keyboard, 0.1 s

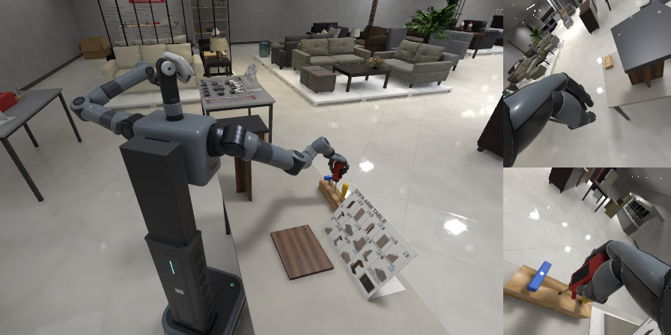R 484 852 1230, 10 99 -4, 99 -9 9, 38, tips 17 21 123, 26 73 124, 6 78 125, -14 68 121. L -466 498 1432, 0 100 -1, -81 0 -59, 11, tips 17 -33 124, 25 -60 125, 6 -60 125, -14 -60 121. Base. Camera 1799, -1 56 83, 100 1 0

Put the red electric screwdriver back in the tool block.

R> a2 s1 x15
